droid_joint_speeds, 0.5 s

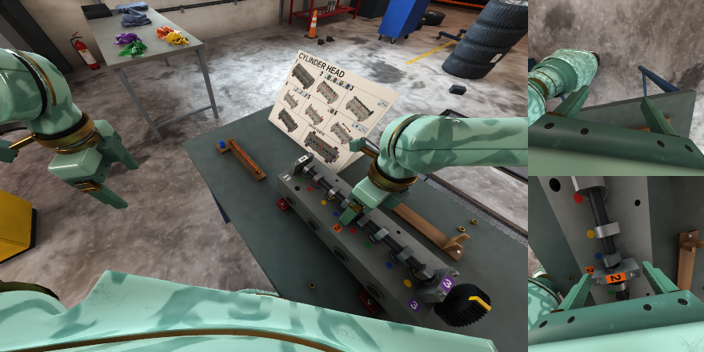R joints 111 47 -113 131 116 -90 63, 355 -186 144, -1 -2 -100, 70 -71 1, 89. L joints 124 86 -108 140 137 -116 22, 301 338 216, 0 0 -100, 94 34 0, 92. Torso joints 353. Base. Camera 133 11 530, 59 9 -80, 15 -99 0

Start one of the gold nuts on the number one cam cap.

[0.10, 0.03, 0.02, 0.01, 0.13, -0.05, -0.02, 0.16, 0.00, 0.00, 0.00, 0.00, 0.00, 0.00, 0.00, 0.16, 0.000, 0.000, 0.000, 0.000]
